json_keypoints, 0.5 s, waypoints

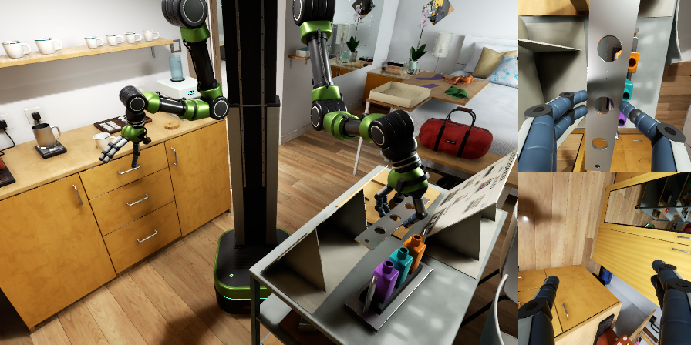R 305 -490 194, 45 -44 -77, 74 -30 60, 126, tips 0 -75 146, 12 74 147, -12 74 147. L 670 369 229, -2 0 -100, 78 63 -1, 42, tips 0 29 144, 12 -30 146, -12 -30 146. Base. Camera 1273 9 744, -85 1 -53, 1 100 0
{"right": {"points": [250.6, -436.4, 286.4, 250.8, -467.9, 149.5, 358.8, -511.5, 237.7], "thumb": [0.0, -74.9, 145.6], "index": [11.5, 73.7, 146.7], "middle": [-11.5, 73.7, 146.7]}, "left": {"points": [672.4, 368.8, 349.0, 694.5, 388.6, 228.7, 646.4, 349.6, 229.4], "thumb": [0.0, 28.6, 144.3], "index": [11.5, -30.4, 146.1], "middle": [-11.5, -30.4, 146.3]}, "base": [0.0, 0.0, 0.000]}

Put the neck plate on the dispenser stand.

{"right": {"points": [247.7, -426.5, 290.3, 248.2, -459.3, 153.7, 356.0, -502.2, 242.5], "index": [11.5, 73.6, 146.8], "middle": [-11.5, 73.6, 146.8]}, "left": {"points": [668.8, 380.1, 348.0, 685.7, 393.6, 227.7, 649.2, 364.0, 228.4], "thumb": [0.0, 7.1, 137.4], "index": [11.5, -11.4, 141.1], "middle": [-11.5, -11.4, 141.3]}, "base": [-2.5, 2.8, 0.002]}
